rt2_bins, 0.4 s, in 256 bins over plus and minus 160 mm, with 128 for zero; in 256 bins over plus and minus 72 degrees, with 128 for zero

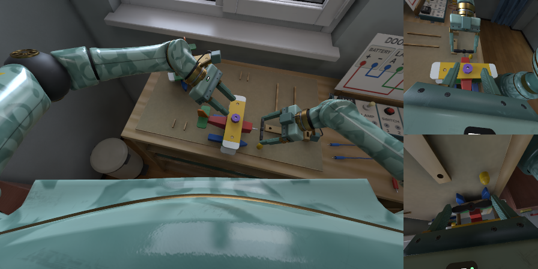R 367 -236 878, 14 63 -77, -98 21 0, 91. L 404 -86 987, -35 -74 -57, -90 43 0, 49. Base. Camera 104 -1 1419, 41 0 -91, 0 -100 0

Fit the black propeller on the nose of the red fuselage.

0 128 128 127 128 128 128 68 126 116 118 128 128 125 141 128 128 128
